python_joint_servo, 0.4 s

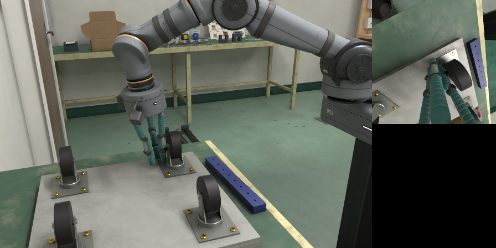R joints -25 45 58 61 -29 82 30, 612 -113 827, -15 -5 -99, -93 -32 16, 20. Torso joints 696. Base. Camera 754 651 1215, -26 -90 -36, -96 29 -2
arm.servo_j([-0.433, 0.781, 1.005, 1.060, -0.513, 1.426, 0.524])
arm.gripper.move(0.020)
torso.move(0.696)
base.move(0.000, 0.000, 0.000)

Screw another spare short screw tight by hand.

arm.servo_j([-0.433, 0.783, 1.006, 1.058, -0.512, 1.427, 0.534])
arm.gripper.move(0.000)
